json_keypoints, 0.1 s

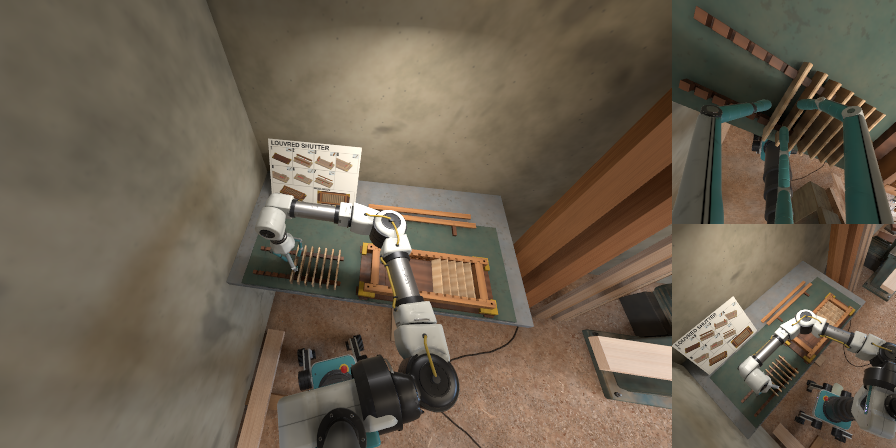R 516 74 78, -3 -8 -100, -34 -94 9, 46, tips 0 -29 199, 25 15 200, -26 15 200. Base. Camera 121 -18 996, 49 -11 -86, -21 -98 0
{"arm": {"points": [519.2, 84.4, 197.3, 527.3, 105.4, 74.8, 504.6, 43.4, 80.6], "thumb": [0.0, -29.0, 199.5], "index": [25.4, 15.0, 199.6], "middle": [-26.1, 15.0, 199.9]}, "base": [0.0, 0.0, 0.000]}

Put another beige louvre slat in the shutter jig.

{"arm": {"points": [518.3, 84.0, 189.3, 526.3, 104.8, 66.8, 503.7, 42.9, 72.7], "thumb": [0.0, -29.0, 199.6], "index": [25.8, 15.2, 199.7], "middle": [-26.6, 15.4, 200.0]}}
